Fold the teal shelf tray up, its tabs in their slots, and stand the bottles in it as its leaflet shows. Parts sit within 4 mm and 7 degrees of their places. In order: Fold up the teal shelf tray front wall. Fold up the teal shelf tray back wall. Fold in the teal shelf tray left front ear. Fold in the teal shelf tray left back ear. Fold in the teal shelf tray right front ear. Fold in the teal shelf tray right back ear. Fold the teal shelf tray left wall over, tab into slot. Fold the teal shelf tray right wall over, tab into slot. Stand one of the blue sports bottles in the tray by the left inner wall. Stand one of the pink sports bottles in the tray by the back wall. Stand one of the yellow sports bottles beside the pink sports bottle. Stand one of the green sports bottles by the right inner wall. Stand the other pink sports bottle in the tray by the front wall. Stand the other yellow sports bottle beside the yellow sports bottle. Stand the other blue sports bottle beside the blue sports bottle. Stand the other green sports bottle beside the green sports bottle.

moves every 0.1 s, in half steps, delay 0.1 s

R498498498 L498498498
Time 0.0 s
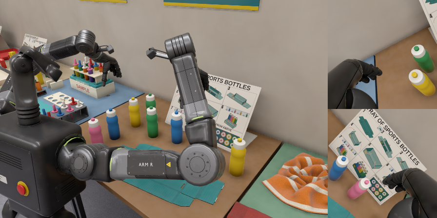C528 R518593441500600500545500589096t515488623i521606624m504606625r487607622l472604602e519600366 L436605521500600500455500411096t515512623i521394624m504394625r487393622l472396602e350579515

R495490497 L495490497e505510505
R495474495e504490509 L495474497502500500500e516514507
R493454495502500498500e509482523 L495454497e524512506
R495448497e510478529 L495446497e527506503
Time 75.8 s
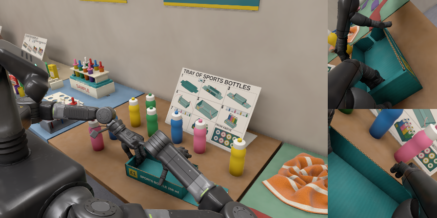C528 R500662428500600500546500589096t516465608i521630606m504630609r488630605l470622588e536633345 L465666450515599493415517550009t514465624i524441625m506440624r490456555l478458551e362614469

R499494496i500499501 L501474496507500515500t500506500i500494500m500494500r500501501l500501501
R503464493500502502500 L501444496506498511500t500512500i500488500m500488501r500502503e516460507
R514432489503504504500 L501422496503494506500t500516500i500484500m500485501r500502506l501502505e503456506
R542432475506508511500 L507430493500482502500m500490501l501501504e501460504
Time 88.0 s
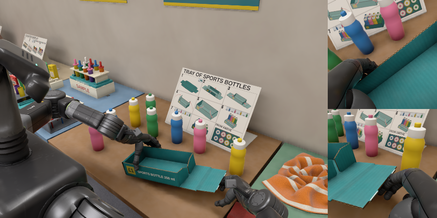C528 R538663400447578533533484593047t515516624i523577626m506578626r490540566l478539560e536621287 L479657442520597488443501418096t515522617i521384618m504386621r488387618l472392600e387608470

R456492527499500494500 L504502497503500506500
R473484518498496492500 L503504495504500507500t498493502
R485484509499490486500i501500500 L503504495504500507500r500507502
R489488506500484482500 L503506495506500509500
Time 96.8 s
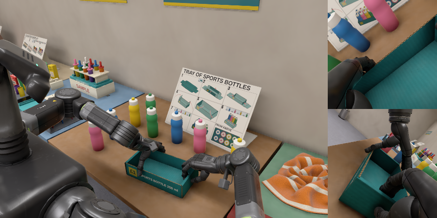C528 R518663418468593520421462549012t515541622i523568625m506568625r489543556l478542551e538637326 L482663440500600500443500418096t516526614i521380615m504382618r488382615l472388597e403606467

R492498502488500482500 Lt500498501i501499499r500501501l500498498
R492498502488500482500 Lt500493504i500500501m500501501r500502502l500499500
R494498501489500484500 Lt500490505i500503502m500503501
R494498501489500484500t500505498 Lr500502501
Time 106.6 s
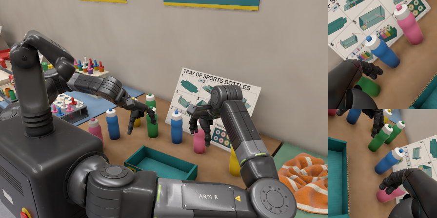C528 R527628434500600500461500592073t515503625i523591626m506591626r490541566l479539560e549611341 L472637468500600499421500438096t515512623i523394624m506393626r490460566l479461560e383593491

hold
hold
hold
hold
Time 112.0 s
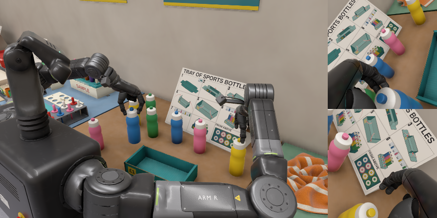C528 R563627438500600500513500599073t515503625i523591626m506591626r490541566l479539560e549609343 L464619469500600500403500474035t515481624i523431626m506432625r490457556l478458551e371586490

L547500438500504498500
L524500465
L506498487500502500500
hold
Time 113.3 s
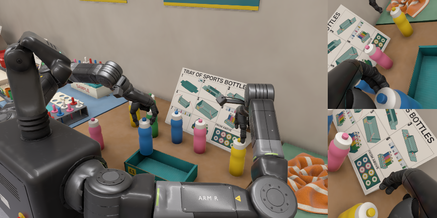C528 R563627437500600500513500599073t515503625i523591626m506591626r490541566l479539560e549609343 L477623453500600500402500479035t515481624i524431626m506432625r490457556l478458551e387586490

L496558501e495530505
L496548499e498522502
L498530498
L498516500
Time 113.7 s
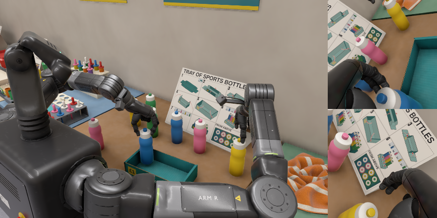C528 R563627438500600500512500599073t515503625i523591626m506591626r490541566l479539560e549609343 L477635454499600500402500479035t515481624i524431626m506432625r490457556l478458551e386591491

L498506500
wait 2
Lt501488498i499506498m500505498
Lt501500500i500501500m500501500
L498498498t500501500i500499500m500499500
L498496498t500501500i500498500m500498500
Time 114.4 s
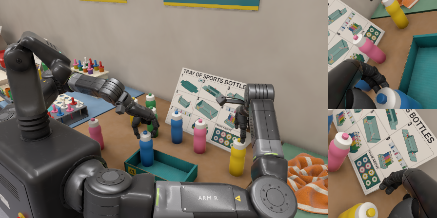C528 R563627437500600500513500599073t515503625i523591626m506591626r490541566l479539560e549609343 L477637454500600500402500478037t516483624i524430626m506431625r490457556l478458551e386592491

Lt500501500i500497500m500497500
L496488501t500502500i500497500m500497500
L494454501500496500500t500507500i500491500m500490500r500501504l500501503
L489424504500492498500t500511500i500486500m500486500
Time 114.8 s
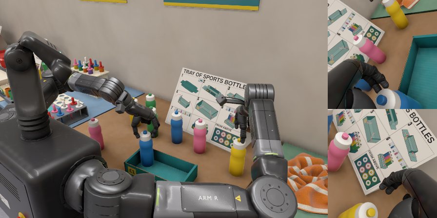C528 R563627438500600500512500599073t515503625i523591626m506591626r490541566l479539560e549609343 L477636454499600500402499478043t515485624i524427626m506427625r490457556l478458551e386592491

L459428520500490498500t500513500i500484500m500484500r500502507l501502506
L426454539500490500500t500507500
L404482550500490500500r500500503l500500503e389504497
L398498553500490500500r500500502l500500502e380512489
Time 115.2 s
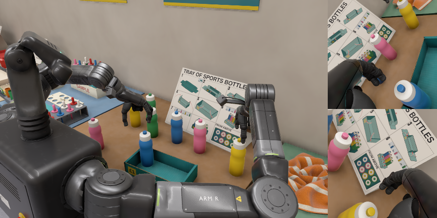C528 R564627437500600500513500599073t515503625i523591626m506591626r490541566l479539560e549609343 L467623459500600500404500471072t515497625i524410626m506410625r490460563l479461557e377587490

L396506553498492500500r500500502e375520478
L396508553498492502500e373520468
L396508553500490502500r500500501l501500501
L396506553500490500500
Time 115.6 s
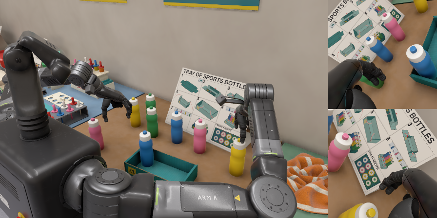C528 R563627438500600500512500599073t515503625i523591626m506591626r490541566l479539560e549609343 L446625470500600500406500465073t515497625i524409626m506410625r490460565l478461559e351590486

L398506553500492500500
L402508552500492500500
L417506543500492502500
L435504533500494502500
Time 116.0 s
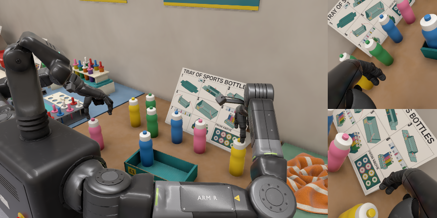C528 R563627438500600500513500599073t515503625i523591626m506591626r490541566l479539560e549609343 L425627481501600500409501459073t515497625i524409626m506410625r490459566l479461559e328596473

L465500517
L487500507500498500500
hold
hold
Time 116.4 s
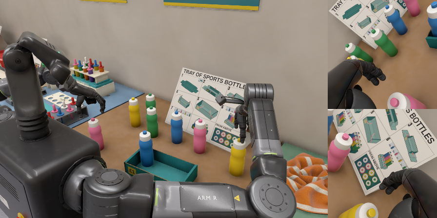C528 R563627438500600500513500599073t515503625i523591626m506591626r490541566l479539560e549609343 L418627484501600500410500457073t515497625i524409626m506410625r490459566l479461559e320598466

hold
hold
L500506498t500495500i500505500m500506500
L501518496t500489500i500510500m500511500
L501532496t500489500i500511500m500512500
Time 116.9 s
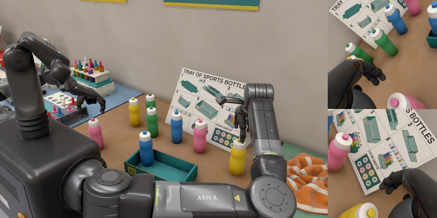C528 R563627438500600500512500599073t515503625i523591626m506591626r490541566l479539560e549609343 L418628484500600500410500457071t515496625i524410626m506411625r490459566l479461559e320598466

L500540498t500489500i500511500m500512500
L500538498t500490500i500512500m500512500
L500530498t500491500i500508500m500505500
L498518498t500492500i500506500m500505500
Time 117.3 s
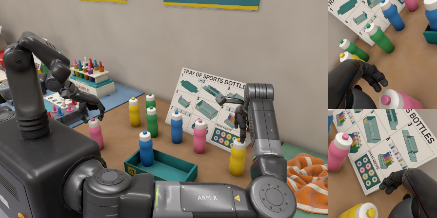C528 R563627438500600500512500599073t515503625i523591626m506591626r490541566l479539560e549609343 L419635484500600500410500457045t515484625i524423626m506425625r490459566l479461559e319598465

L498512498t500494499i499504499m500504499
L500506500t502479494i498511497m500512496r500500498l500500498
Lt503466488i497518495m499518493r500500497
Li498517495m499517493r500500497l501500497
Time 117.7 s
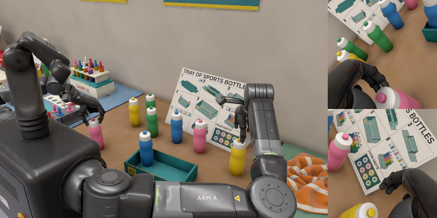C528 R563627437500600500512500599073t515503625i523591626m506591626r490541566l479539560e549609343 L419638484501600500410501457036t515480625i524429626m506429625r490459566l479461559e319599464

Lt504465488i498519495m499518493r500500497
Lt503466489i498518495m500518494r500500497l501500498
Lt503468489i498517495m500517494r500500497l500500498
L498496500t502472491i498515496m500515495r500500497l500500498
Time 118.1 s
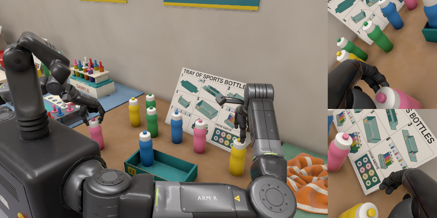C528 R563627437500600500512500599073t515503625i523591626m506591626r490541566l479539560e549609343 L419638484501600500410501457034t515479624i524430625m506430625r490460561l479461556e319599464

L500462498500502500500t502475493i498514497m500513496l500500498
L507424493500504500500t502476494i498513497r500499497l500499498
L524406475500506500500t502477494i498512497m500512496l500499498
L542412455500508502500t502479495i498511497
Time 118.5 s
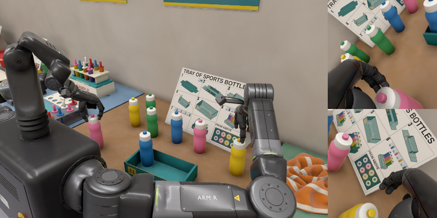C528 R563627438500600500512500599073t515503625i523591626m506591626r490541566l479539560e549609343 L419631483501600500409501458035t515480624i524430626m506430625r490460558l479460553e320598466

Re500498500 L559440439500508502500t502480495m499511496r499499499l500499499e568466556
L573466426500508500500
L578486419500506500500t501478494r500498499l500499499
L579494417500506500500t501475493i499513497m500512496
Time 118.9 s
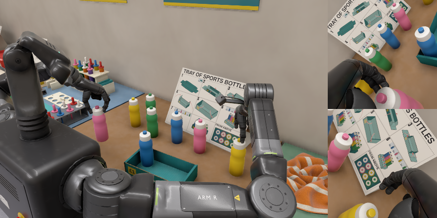C528 R563627438500600500512500599073t515503625i523591626m506591626r490541566l479539560e549609343 L429618474500600500407500463035t516480624i524430625m506431625r490458557l478459551e334592477

L580498419500506500500t502472492i499514496m500514495
L579498417500506500500t502471492i498515496e621460537
L578498417498506498500e623458523
L578498419500506498500t502472492i498514496
